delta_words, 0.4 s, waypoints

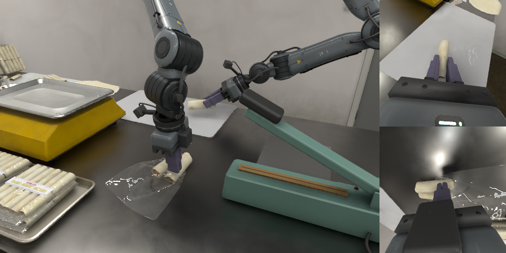R -33 394 596, 6 99 16, -40 17 -90, 2. L 67 375 985, -84 54 5, 6 0 100, 20. Base. Camera 433, 0 43 90, 100 -1 0

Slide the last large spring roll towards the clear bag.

R down 2 away 1 close 2 L left 7 up 8 near 63 ccw 14 tipleft 2 close 3 B500500500
